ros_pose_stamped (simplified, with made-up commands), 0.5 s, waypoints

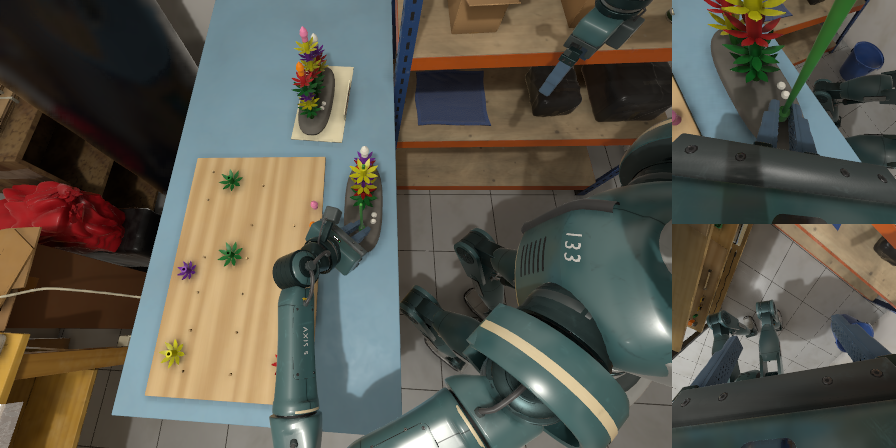R 307 -282 200, 0 0 -100, 0 -100 0, 110. L 387 193 56, 5 -77 -64, -100 -7 0, 13. Base. Camera 234 335 681, 30 -17 -94, -68 -73 -9
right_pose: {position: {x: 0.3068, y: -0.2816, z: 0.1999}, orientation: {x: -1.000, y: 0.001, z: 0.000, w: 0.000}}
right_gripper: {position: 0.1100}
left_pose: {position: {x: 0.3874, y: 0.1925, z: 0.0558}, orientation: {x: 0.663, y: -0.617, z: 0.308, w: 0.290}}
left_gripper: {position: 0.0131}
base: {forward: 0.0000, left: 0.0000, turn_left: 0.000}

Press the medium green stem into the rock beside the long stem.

left_pose: {position: {x: 0.3870, y: 0.1915, z: 0.0462}, orientation: {x: 0.663, y: -0.617, z: 0.308, w: 0.290}}
left_gripper: {position: 0.0003}
base: {forward: -0.0002, left: 0.0001, turn_left: 0.000}
